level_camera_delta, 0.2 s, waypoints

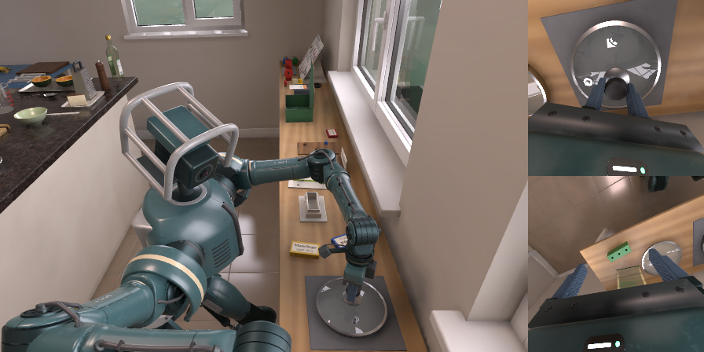R -16 581 216, 0 100 0, 22 0 98, 110. L 210 777 633, 0 100 1, 40 0 92, 36. Base. Camera 859, -2 54 84, 100 4 0

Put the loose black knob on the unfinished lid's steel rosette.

R500500500 L500502500499596501488 B500500500
